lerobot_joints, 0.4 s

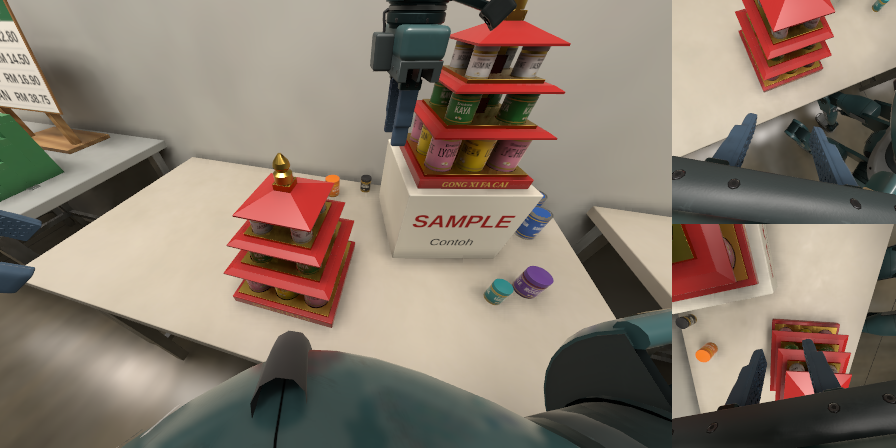R joints 147 29 -127 92 -43 88 144, 434 -162 1067, 0 0 -100, -99 14 0, 42. L joints 121 85 -72 134 -50 91 1, 274 232 1057, 25 -43 -87, -87 -50 0, 60. Torso joints 269. Base. Head -10 44. Camera 110 -14 1200, 71 -12 -69, -17 -99 0
{"right_j1.pos": 146.6, "right_j2.pos": 29.1, "right_j3.pos": -127.2, "right_j4.pos": 91.6, "right_j5.pos": -42.9, "right_j6.pos": 88.4, "right_j7.pos": 143.6, "right_grip.pos": 38, "left_j1.pos": 121.1, "left_j2.pos": 84.6, "left_j3.pos": -72.2, "left_j4.pos": 134.1, "left_j5.pos": -50.5, "left_j6.pos": 90.6, "left_j7.pos": 1.1, "left_grip.pos": 54, "t1.pos": 268.6, "forward.pos": 0.0, "left.pos": 0.0, "turn_left.pos": 0.0, "pan.pos": -9.9, "tilt.pos": 43.9}

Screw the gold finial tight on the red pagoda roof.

{"right_j1.pos": 144.5, "right_j2.pos": 34.1, "right_j3.pos": -126.3, "right_j4.pos": 94.8, "right_j5.pos": -47.4, "right_j6.pos": 88.4, "right_j7.pos": 143.7, "right_grip.pos": 38, "left_j1.pos": 121.1, "left_j2.pos": 84.6, "left_j3.pos": -72.2, "left_j4.pos": 134.0, "left_j5.pos": -50.5, "left_j6.pos": 90.6, "left_j7.pos": 1.1, "left_grip.pos": 54, "t1.pos": 268.3, "forward.pos": 0.1, "left.pos": 0.0, "turn_left.pos": 0.0, "pan.pos": -9.9, "tilt.pos": 44.0}
